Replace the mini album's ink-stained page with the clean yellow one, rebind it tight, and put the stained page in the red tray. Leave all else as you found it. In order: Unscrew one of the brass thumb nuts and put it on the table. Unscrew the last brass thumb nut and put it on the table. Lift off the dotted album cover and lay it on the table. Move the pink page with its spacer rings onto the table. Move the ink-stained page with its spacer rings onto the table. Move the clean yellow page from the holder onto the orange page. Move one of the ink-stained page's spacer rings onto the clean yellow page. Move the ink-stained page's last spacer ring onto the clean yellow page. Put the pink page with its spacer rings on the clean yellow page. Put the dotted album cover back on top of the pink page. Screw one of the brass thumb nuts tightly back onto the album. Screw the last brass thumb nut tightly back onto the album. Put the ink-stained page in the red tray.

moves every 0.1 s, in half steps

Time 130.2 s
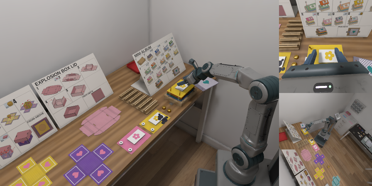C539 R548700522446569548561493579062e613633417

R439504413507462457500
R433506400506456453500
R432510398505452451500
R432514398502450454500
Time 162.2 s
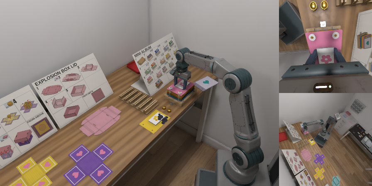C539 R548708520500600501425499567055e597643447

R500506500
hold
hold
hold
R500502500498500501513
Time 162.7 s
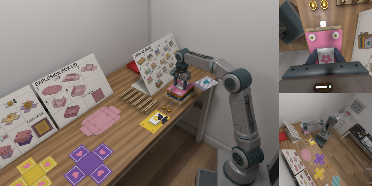C539 R548709520500600501425500567055e597643447

hold
hold
hold
hold
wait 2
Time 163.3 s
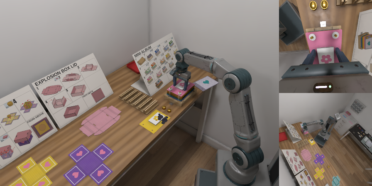C539 R548709520500600500425500567068e597644447

R500486500
R502470499501500502460
R509458504504498505460
R524460506508498512468
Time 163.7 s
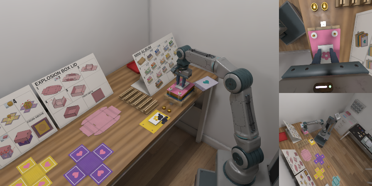C539 R549703520498600502425497566028e598643446

R549474513515498525500
R574490521521496538500
R594498526525494547500
R603500527529494552500
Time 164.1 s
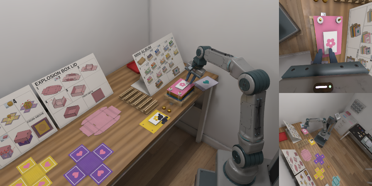C539 R564702524470594515428468561022e609637435

R607500526531496554500
R607502528533496553500
R603510527533496553500
R601520526533496551500
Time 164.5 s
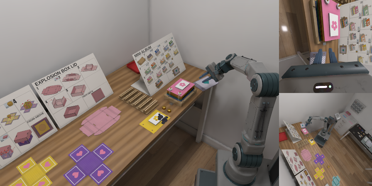C539 R585703530438571532446431548022e618635427

R594538524531494552500
R587550521531494552500
R582556519530496550500
R575552516529496544500
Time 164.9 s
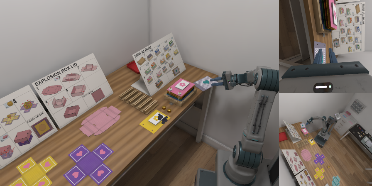C539 R601711534419542540470410533022e627639439

R555540512522496533500
R536526509514498521500e546530545
R515510502507500510500
hold
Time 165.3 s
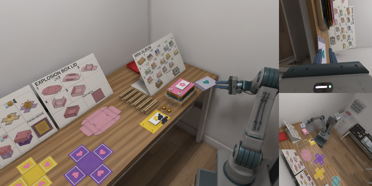C539 R609717536413522543486403522022e636645450

hold
hold
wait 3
R499508502505498503500
R497520505512498507500
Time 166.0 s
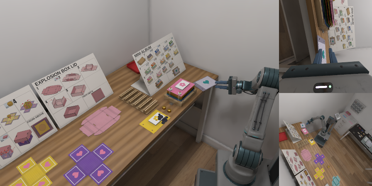C539 R609717536412521543487403521022e637645450

R496538507520498513500
R494546510526498518500
R492546515525498516500
R488536518520498511500
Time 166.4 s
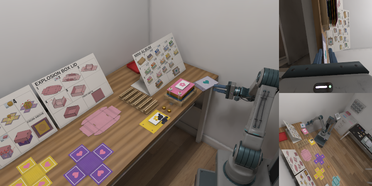C539 R608725537410507544496400507022e643654461

R482518524512498507500
R479506529
R479500529
R484500523
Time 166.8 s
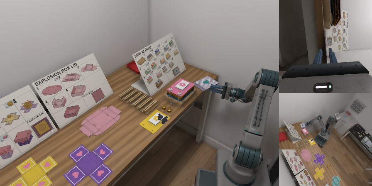C539 R604728543410500543500400500022e644658466

hold
R497500505
hold
R500500500500500500478
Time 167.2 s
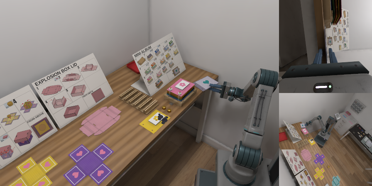C539 R603728545410500543500400500022e643659467

hold
hold
R500502500
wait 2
R500490500
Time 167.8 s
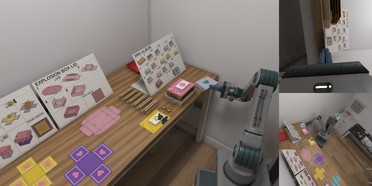C539 R603728545410499543501400500002e643659467

R500476500
R496458499
R493446496500498500500
R483428492500494500500
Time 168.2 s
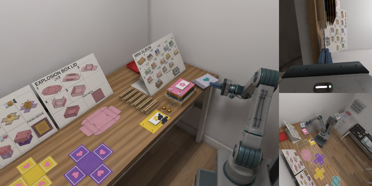C539 R602721545410500543500400500002e641655463

R478414487500492500500
R468408482501492502500
R458412476501490502500
R442430464501490502500
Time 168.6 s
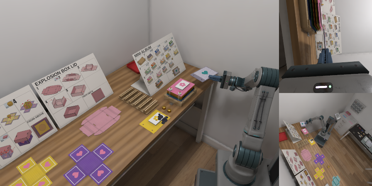C539 R596703541407500537500400500002e635647454

R427450454500488500500
R414468445500488500500
R407478443500488500500
R404482438500488500500
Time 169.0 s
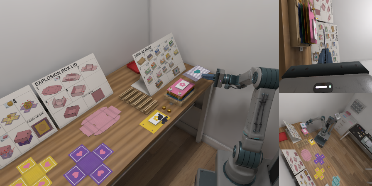C539 R580695531405500530500400500002e628641444

R404482438500488500500
R411484442500488500500
R422486449500490500500
R442490462500492500500
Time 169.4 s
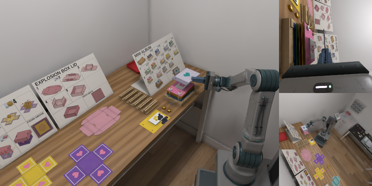C539 R562692519403500522500400501002e622638437

R464492475
R485498490
R495498497
hold
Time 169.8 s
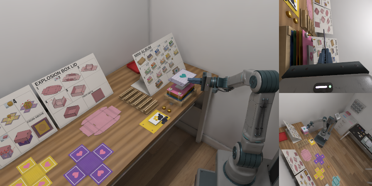C539 R557691515402500521500400501002e620637434

R500500500
hold
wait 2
R499508498
R497520497500498500500
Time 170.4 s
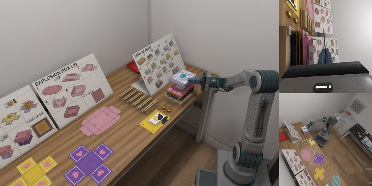C539 R557692515402500520500400500002e620637435

R497538497e511508526
R497550497500498500500e514512534
R499550496e512512534
R497540497
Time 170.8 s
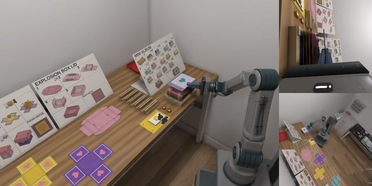C539 R557701514402500519500400500002e622639441

R498522499
hold
hold
R500500500
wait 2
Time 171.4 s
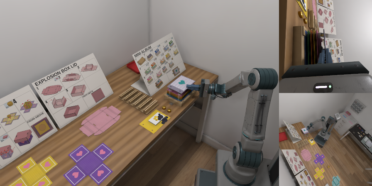C539 R557703514402500519500400500002e623640443

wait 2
R499502498
R499506498
R500508500
R501508502
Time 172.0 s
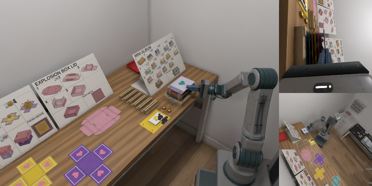C539 R557705514402500519500400501002e623640444

R500510500
R500508500
R500506500
hold
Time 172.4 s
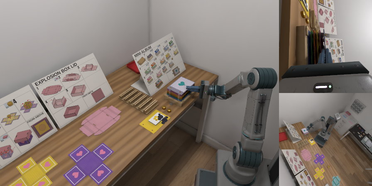C539 R557706514402500519500400500002e623641445

hold
hold
R500496500500500500511
R500492500
hold
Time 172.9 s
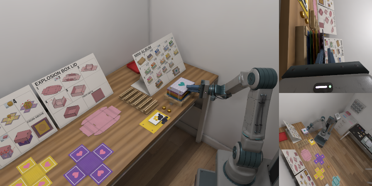C539 R557705514402500519500400500013e623640444

hold
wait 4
R510500491
R520500482
R528498475501500498500
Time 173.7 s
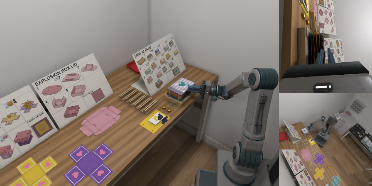C539 R559705512402500519500400500013e623640443

R530498473501498496500
R523490479498500486500
R513482488493500475500
R506468490490500457500
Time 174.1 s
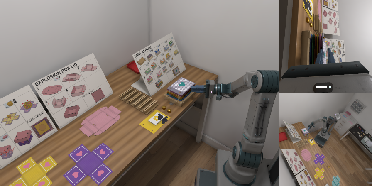C539 R563703508403513519487401503013e622637434

R504464491490498443523
R493466483498494432500
R478476479507490428500
R457492473517480427500
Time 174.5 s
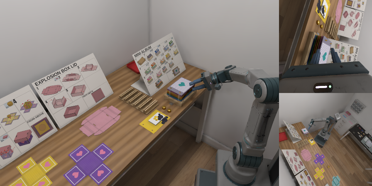C539 R561697505419556515443418500036e616633416

R440504465524470429500
R432514463525462433500
R429514462524456435500
R429518462518452439500
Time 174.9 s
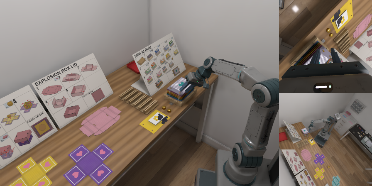C539 R547699497449585509417454468036e613633412

R432522463514450440500
R437534466509452443500
R443548468504454449500
R448562471500458454500e467522590
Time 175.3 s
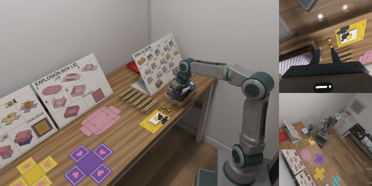C539 R536706491478597504420484442036e608635425

R455566473498462461500e462528587
R468552482498472471500
R480534487497482482500
R492514492497492490500
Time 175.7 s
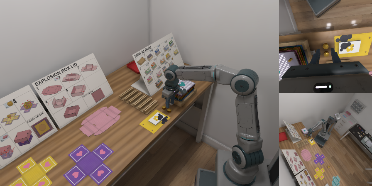C539 R529716486500600500433500426036e602639439

R498506499
R500500500500500500500
hold
hold
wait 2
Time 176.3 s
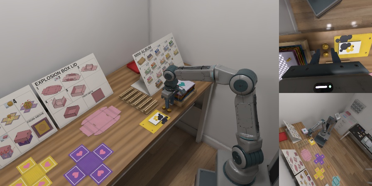C539 R529716486501600500433500426036e601640440

R500510500
R500524500
R500540500
R502548499
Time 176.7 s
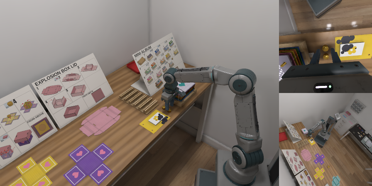C539 R529721486500600500433500426036e600640441

R502544499
R500532500
R500516500
R500506500
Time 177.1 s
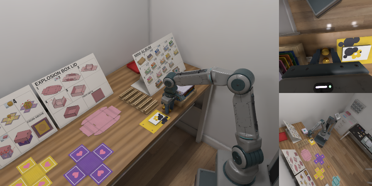C539 R529728486501600500433500425036e600641442

hold
R501500502500500500482
hold
R500500500
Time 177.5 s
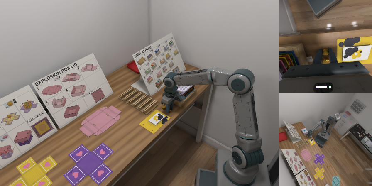C539 R529728487501600500433500426023e600641443

hold
hold
R500500500500500500495
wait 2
R500490500500486500500
R500478500500466500500
R500458500500434500500
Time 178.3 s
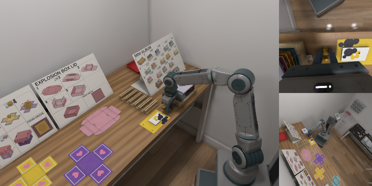C539 R529726487501600500441500419023e600641442

R500444500500410500500e519496501
R500432500500394500500e521496502
R500428500500388500500e518498503
R500428500500384500500e516500504
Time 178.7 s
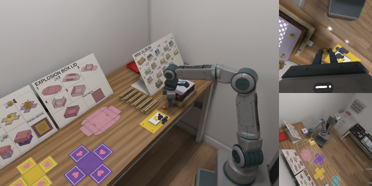C539 R529713486500600500507500400023e604640442

R502432501500384500500e515502508
R511444509500384500500
R521458517500384500500
R535474528500384500500
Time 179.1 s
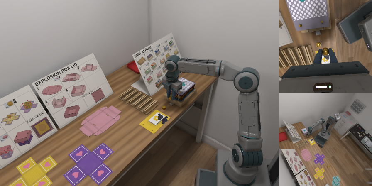C539 R530702488500600500570500429023e607641444

R543488536500384500500e536508525
R547496541500384500500e540512532
R549498542500384500500e543516536
R546496539500386500500e543516534
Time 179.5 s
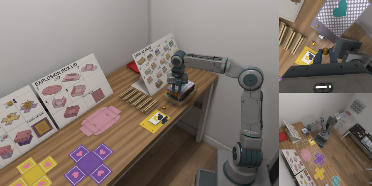C539 R540700496500600500599500512023e615643450

R544496538500394500500e543518534
R535498528500420500500e533516528
R522500519500448500500
R510500507500474500500
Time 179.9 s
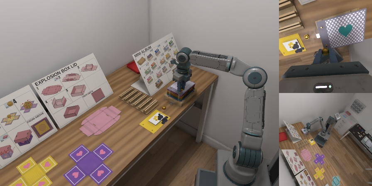C539 R547699502500600500577500564023e621646456

hold
R500498500500498500500
hold
R500500500
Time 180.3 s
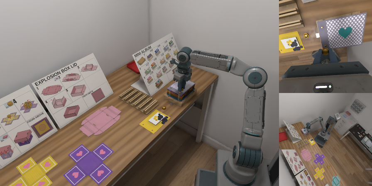C539 R547699502500600500574500568023e622646456

hold
hold
hold
R497506503
R494512508
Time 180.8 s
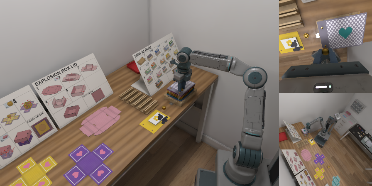C539 R547700503500600500574500568023e622646456

R494518510
R496520507
R497514503
hold
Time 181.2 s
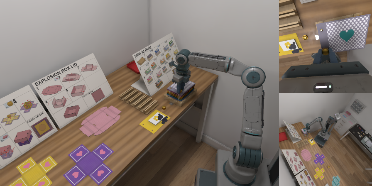C539 R546703504500600500574500568023e621648459

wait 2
R501500502
R501502502
R502504501
R502506499
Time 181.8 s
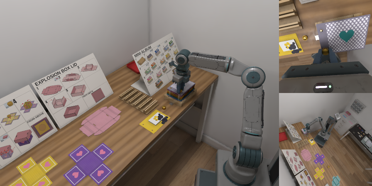C539 R546703504500600500574500568023e621648459

R500506500
R499508498
R500510500
R500510500
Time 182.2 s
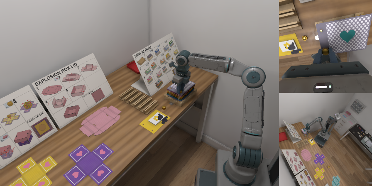C539 R546705504500600500574500568023e622648459

hold
R500504500
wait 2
R500502500500524500500
R500500500500552500500
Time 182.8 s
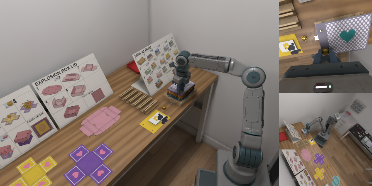C539 R546705504500600500577500564023e621648458

R500500500500588500500
R500500500500612500500
R500500500500624500500
R498500501500626500500e477486471
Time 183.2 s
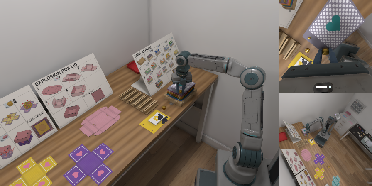C539 R546705504500600500600500498023e617644452

R498500501500626500500
R498500501500626500500
R500500500500626500500
R500500500500628500500
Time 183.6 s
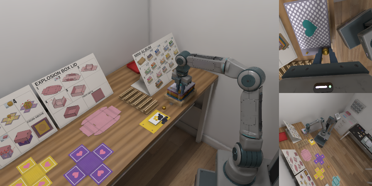C539 R546705504500600500570500429023e612641446

R500500500500628500500e486494485
R500500500500626500500
R500500500498626501500
R500500500500626500500
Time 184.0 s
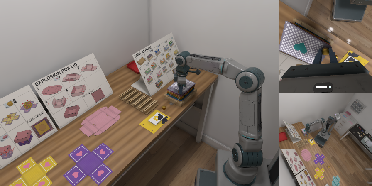C539 R546705504500600500479500402023e609640443

R500500500500626500500
R500500500498628501500
R500500500498628501500e492498494
R500500500500626500500
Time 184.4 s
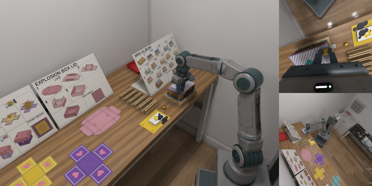C539 R546706504500600500411500455023e606639441

R500500500500626500500
R500500500500628500500
R500500500500628500500
R500500500501626502500
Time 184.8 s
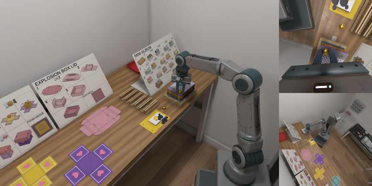C539 R546706504500600500409500541023e604639439

R500500500501626502500e496500495
R500500500499628502500
R501500502499628502500
R500500500500622500500
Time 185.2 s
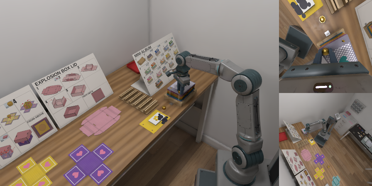C539 R546706504500600500474500596023e603639437

R500500500500602500500
R500500500500572500514
R500500500500518500500
R500500500500466500500
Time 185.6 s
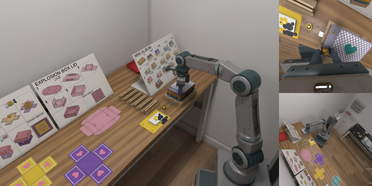C539 R546706504500600500523500597037e601639436

R500500500500418500500
R502500499502390499500e511500509
R500500500502376499500
R502500499500372500500
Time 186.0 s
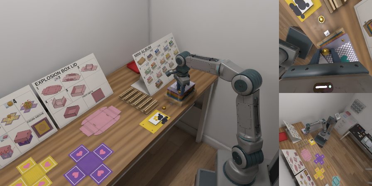C539 R546706504500600501456499590037e603639438

R498500501500372500500
R500500500500372500500
R500500500502374499500
R500500500502374499500e511502511
